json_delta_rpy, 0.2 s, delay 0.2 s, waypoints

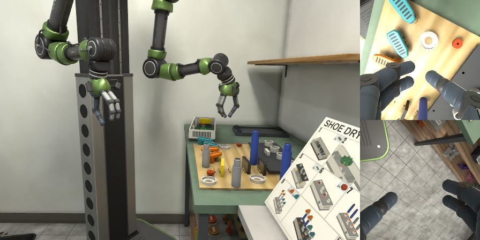R 199 -219 217, 37 0 -93, 93 0 37, 60, tips 0 -39 145, 12 38 146, -12 38 146. L 377 309 186, -4 -5 -100, 52 85 -6, 14, tips 0 16 146, 12 -15 147, -12 -15 147. Base. Camera 932 -730 396, -61 76 -21, 78 63 1

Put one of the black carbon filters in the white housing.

{"right": {"rotation": {"roll": 0.0, "pitch": 0.2, "yaw": -0.2}, "grip": 0.48, "thumb": {"thumb_x": 0.0, "thumb_y": -0.5, "thumb_z": -0.2}, "index": {"index_x": 0.0, "index_y": -0.2, "index_z": 0.1}, "middle": {"middle_x": 0.0, "middle_y": -0.2, "middle_z": 0.1}}, "left": {"position": {"x": 123.9, "y": -113.6, "z": 7.2}, "rotation": {"roll": 1.6, "pitch": -2.1, "yaw": -13.5}, "thumb": {"thumb_x": 0.0, "thumb_y": 0.1, "thumb_z": 0.0}, "index": {"index_x": 0.0, "index_y": -0.3, "index_z": 0.1}, "middle": {"middle_x": 0.0, "middle_y": -0.7, "middle_z": -0.1}}, "base": {"forward": 0.4, "left": -0.1, "turn_left": 0.0}}
